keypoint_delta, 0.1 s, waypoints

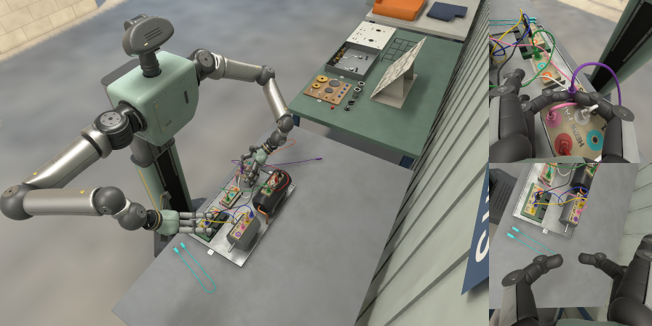R -221 922 527, 49 82 31, 87 -47 -14, 22, tips 0 -20 129, 23 103 129, 0 19 131, -23 102 129. L -53 1157 967, -75 54 -37, -44 0 90, 6, tips 0 14 129, 23 -77 146, 0 -10 131, -23 -77 146. Base. Camera 1247, -3 75 66, 100 4 0

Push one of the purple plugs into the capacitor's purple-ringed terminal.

R500501499497501502505497501t500500500i500500500m500500500r500500500 L499500501502499493497499504t500477483i500499499m500532471r500498499 B500501500
